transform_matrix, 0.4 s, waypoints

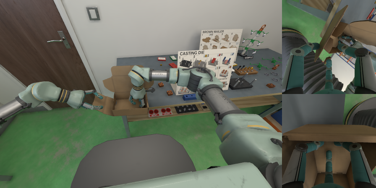R 509 -50 18, 3 0 -100, -84 54 -2, 32, tips 0 -24 147, 21 12 146, -21 12 147. L 470 181 100, 14 -72 -68, 85 -27 46, 56, tips 0 35 147, 32 -18 147, -31 -18 147. Base. Head -8 48. Camera 98 -9 561, 66 -9 -74, -14 -99 0
right matrix: -0.540 -0.841 0.027 0.509 -0.842 0.540 -0.001 -0.050 -0.014 -0.023 -1.000 0.018; gripper: 0.032; thumb: 0.000 -0.024 0.147; index: 0.021 0.012 0.146; middle: -0.021 0.012 0.147
left matrix: 0.512 0.848 0.138 0.470 0.636 -0.266 -0.724 0.181 -0.578 0.459 -0.675 0.100; gripper: 0.056; thumb: 0.000 0.035 0.147; index: 0.032 -0.018 0.147; middle: -0.031 -0.018 0.147
base: 0.000 0.000 0.000
head: -0.140 0.836

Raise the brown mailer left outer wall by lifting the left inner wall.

right matrix: -0.535 -0.844 0.036 0.509 -0.845 0.536 -0.002 -0.051 -0.017 -0.032 -0.999 0.003; gripper: 0.043; thumb: 0.000 -0.027 0.147; index: 0.029 0.021 0.151; middle: -0.022 0.013 0.148
left matrix: 0.518 0.835 0.184 0.466 0.699 -0.290 -0.653 0.100 -0.492 0.468 -0.734 0.138; gripper: 0.053; thumb: 0.000 0.034 0.146; index: 0.029 -0.017 0.146; middle: -0.031 -0.017 0.147
